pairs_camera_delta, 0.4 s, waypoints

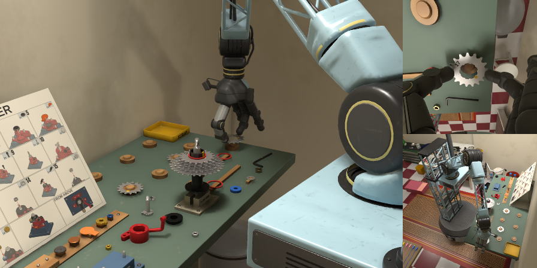R 91 4 1583, 0 93 36, 61 -28 74, 54, tips 0 -40 164, 30 109 170, 0 37 166, -30 110 169. Camera 618, 0 -93 -36

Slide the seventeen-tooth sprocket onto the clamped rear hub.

position x=+0 y=-9 z=-4 rotation rx=-0.1 ry=+0.0 rz=+0.0 grip=-15 thumb thumb_x=+0 thumb_y=+8 thumb_z=-2 index index_x=+0 index_y=-6 index_z=+3 middle middle_x=+0 middle_y=-13 middle_z=-4 ring ring_x=+0 ring_y=-3 ring_z=+2
